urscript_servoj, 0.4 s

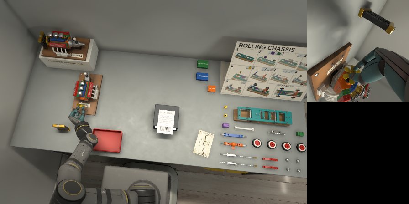R joints -96 51 -46 122 13 -42 -50, 431 358 64, 94 -3 -35, 0 100 -10, 3, tips 14 28 105, 13 49 106, 6 38 52. Torso joints 522. Base. Camera 145 -33 1153, 31 3 -95, 11 -99 0
servoj([-1.6842, 0.8960, -0.8093, 2.1280, 0.2205, -0.7407, -0.8726])
rq_move(247)
set_thumb([0.014, 0.028, 0.105])
set_index([0.013, 0.049, 0.106])
set_middle([0.006, 0.038, 0.052])
set_torso([0.522])
set_base([0.000, 0.000, 0.0000])

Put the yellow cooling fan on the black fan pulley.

servoj([-1.6852, 0.8978, -0.8184, 2.1223, 0.1960, -0.7271, -0.8912])
rq_move(255)
set_thumb([0.015, 0.038, 0.102])
set_index([0.014, 0.039, 0.102])
